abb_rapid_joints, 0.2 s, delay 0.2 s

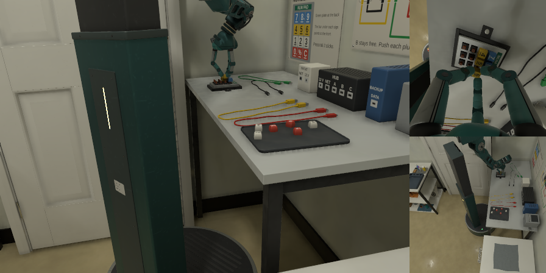R joints -13 22 59 35 -101 62, 439 144 64, 0 0 -100, 67 -74 0, 15, tips 0 -16 152, 13 7 153, -15 9 152. Torso joints 837. Base. Camera -521 -652 269, 67 65 -36, 68 -73 -4
MoveAbsJ [-12.8,22.5,58.8,34.9,-101.0,61.6], vmax, fine, tool0;
g_MoveTo 15.5;
Set_thumb [0.0,-15.8,152.3];
Set_index [12.9,7.5,152.6];
Set_middle [-15.0,8.7,152.1];
Set_torso [837.2];
Set_base [0.0,0.0,0.0];

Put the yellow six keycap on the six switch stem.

MoveAbsJ [-12.7,22.7,57.2,34.7,-99.8,60.7], vmax, fine, tool0;
g_MoveTo 0.4;
Set_thumb [0.0,-13.7,151.4];
Set_index [9.6,6.3,151.3];
Set_middle [-11.6,7.0,150.8];
